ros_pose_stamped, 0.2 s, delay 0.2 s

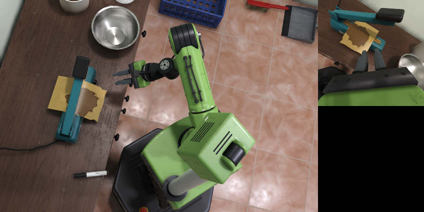R 408 99 161, 43 67 -61, 89 -20 42, 22. Camera -45 465 1757, 17 -27 -95, -53 -84 14
pose: {position: {x: 0.4079, y: 0.0986, z: 0.1607}, orientation: {x: -0.641, y: -0.626, z: -0.433, w: 0.098}}
gripper: {position: 0.0223}

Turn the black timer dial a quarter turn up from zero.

pose: {position: {x: 0.4147, y: 0.1008, z: 0.1088}, orientation: {x: -0.776, y: -0.434, z: -0.415, w: 0.192}}
